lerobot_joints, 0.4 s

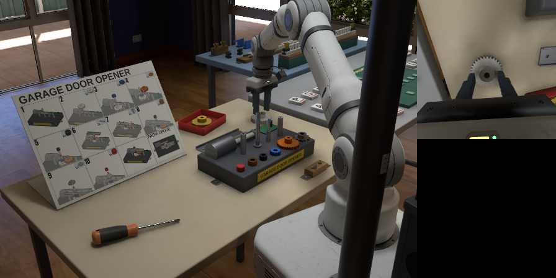R joints 17 53 66 0 60 -32, 715 -198 43, 1 0 -100, -25 97 0, 44. Torso joints 398. Base. Camera -491 636 645, 80 -41 -44, -47 -88 -3
{"j1.pos": 16.9, "j2.pos": 53.3, "j3.pos": 66.4, "j4.pos": 0.1, "j5.pos": 60.0, "j6.pos": -31.6, "grip.pos": 40, "t1.pos": 398.3, "forward.pos": 0.0, "left.pos": 0.0, "turn_left.pos": 0.0}

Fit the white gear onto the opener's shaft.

{"j1.pos": 16.8, "j2.pos": 54.0, "j3.pos": 66.8, "j4.pos": 0.1, "j5.pos": 58.9, "j6.pos": -31.5, "grip.pos": 40, "t1.pos": 398.3, "forward.pos": 0.0, "left.pos": 0.0, "turn_left.pos": 0.0}
